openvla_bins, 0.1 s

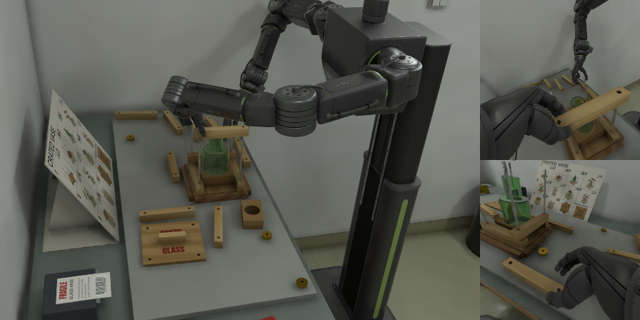R -5 -89 1797, 19 98 11, -96 21 -20, 36, tips 12 15 104, 20 64 106, 5 64 105, -8 34 56, -18 33 50. L -104 -81 1457, 32 75 58, 26 52 -81, 17, tips 13 -23 105, 19 -52 106, 6 -53 106, -9 -36 47, -18 -35 43. Base. Camera 1788, 5 -85 -53

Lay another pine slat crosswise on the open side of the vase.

128 128 128 128 128 128 115 128 128 128 128 128 128 128 128 128 128 128 128 128 128 128 128 131 130 128 128 128 6 128 128 128 128 128 128 128 128 128 128 128 128 128 128 128 128 128 128
